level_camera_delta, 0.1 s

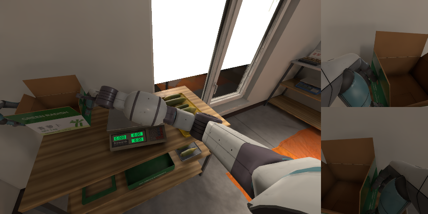R -409 446 543, -63 78 0, -24 -19 95, 57, tips 21 19 153, 30 97 155, 6 97 154. L -690 444 461, 54 77 32, 28 19 -94, 57, tips 21 -19 153, 30 -96 154, 6 -96 154. Base. Head -24 39. Camera 654, 0 63 77, 100 0 0

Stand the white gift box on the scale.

R515468499500498500500t500500500i502500500m500500500 L522469504500502500501t499500501i502499500m500500500 B500500500 E501499
